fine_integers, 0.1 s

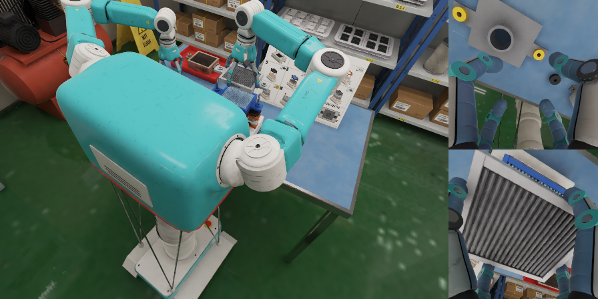R 421 3 270, 0 0 -100, 16 99 0, 126, tips 0 -75 121, 62 0 126, 0 70 123, -61 0 125. L 376 313 164, -1 -1 -100, 99 -16 0, 69, tips 0 44 123, 38 0 123, 0 -38 123, -38 0 123. Base. Camera -269 -366 836, 53 31 -79, 58 -81 6
42087,313,27009,-2555,-31297,34,12610,0,-7517,12118,6248,0,12562,0,6987,12322,-6092,0,12510,37618,31291,16397,23871,20413,-121,6899,0,4449,12340,3765,0,12283,0,-3790,12303,-3799,0,12298,0,0,0

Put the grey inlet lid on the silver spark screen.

41585,928,25470,-2554,-31281,-100,11700,100,-5528,12622,4045,-100,12763,400,3687,12722,-3692,-100,12610,37315,34206,12259,23793,20527,61,4884,0,3149,12140,2365,0,11983,0,-2390,12003,-2399,0,11998,16,2,-2
